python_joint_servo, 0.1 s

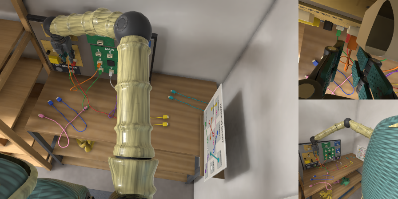R joints 111 13 46 78 -66 -58 71, 896 -29 1026, 12 -5 -99, -33 -94 0, 27. Torso joints 761. Camera 33 -214 1954, 49 -17 -85, -21 -98 8
arm.servo_j([1.942, 0.226, 0.809, 1.355, -1.144, -1.009, 1.239])
arm.gripper.move(0.027)
torso.move(0.761)

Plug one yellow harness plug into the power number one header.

arm.servo_j([1.947, 0.227, 0.807, 1.363, -1.145, -1.008, 1.243])
